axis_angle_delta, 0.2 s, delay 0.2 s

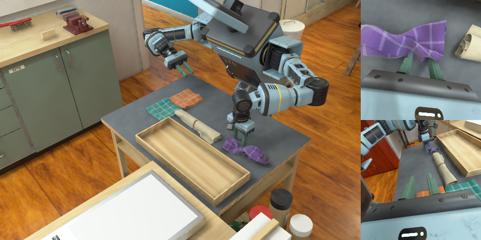R 450 -14 1010, 3 93 -36, 100 -4 -2, 30. L 518 386 868, 0 0 -100, -1 -100 0, 40. Base. Camera 1408 1125 1890, -48 -62 -62, -76 65 -6

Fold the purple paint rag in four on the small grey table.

right position: -0.1 -0.1 0.1; rotation: 0.51 -0.39 0.76 2.5
left position: 0.0 0.0 -0.2
